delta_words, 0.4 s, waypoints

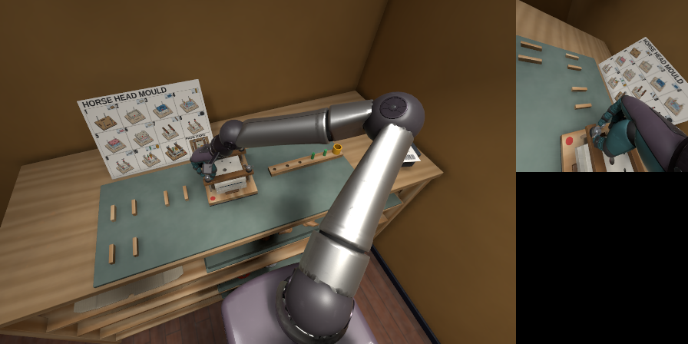R -170 621 477, 0 100 0, -92 0 39, 9, tips 14 30 124, 15 63 126, 7 44 75, -10 40 66, -22 39 60. Base. Camera 752, 0 78 62, 100 0 0

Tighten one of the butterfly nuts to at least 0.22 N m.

R right 0 cw 20 close 9t514507499i499499499m500500500r500500501l500500501
